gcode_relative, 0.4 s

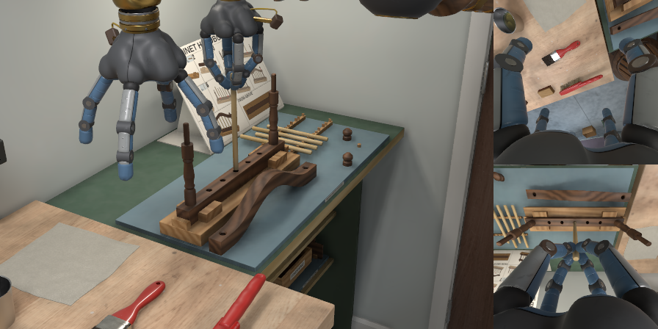R 703 -44 306, 0 0 -100, 91 42 0, 5, tips 0 -12 178, 13 0 178, 0 12 179, -12 0 178. L 746 382 350, 0 0 -100, 0 -100 0, 195, tips 0 110 179, 110 0 179, 0 -110 179, -110 0 179. Base. Camera 399 1294 777, 18 -88 -44, -98 -20 -1

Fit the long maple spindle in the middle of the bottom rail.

T1 G91 G1 X-0.2 Y-2.1 Z-15.3 A0.0 B0.0 C0.0 S0.0
